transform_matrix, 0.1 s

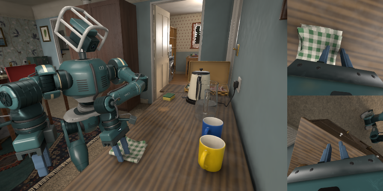R 527 -321 108, 2 0 -100, -94 35 -1, 25. L 538 -82 16, 25 12 -96, 41 -91 -1, 35. Base. Camera 954 -315 413, -73 60 -32, 65 76 -4
right matrix: -0.348 -0.937 0.015 0.527 -0.938 0.348 0.000 -0.321 -0.005 -0.014 -1.000 0.108; gripper: 0.025
left matrix: 0.877 0.408 0.253 0.538 0.390 -0.913 0.120 -0.082 0.280 -0.007 -0.960 0.016; gripper: 0.035
base: 0.000 0.000 0.000

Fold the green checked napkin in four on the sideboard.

right matrix: -0.348 -0.937 0.014 0.528 -0.938 0.348 0.000 -0.321 -0.005 -0.013 -1.000 0.108
left matrix: 0.879 0.408 0.248 0.537 0.392 -0.913 0.114 -0.079 0.273 -0.003 -0.962 0.013; gripper: 0.023
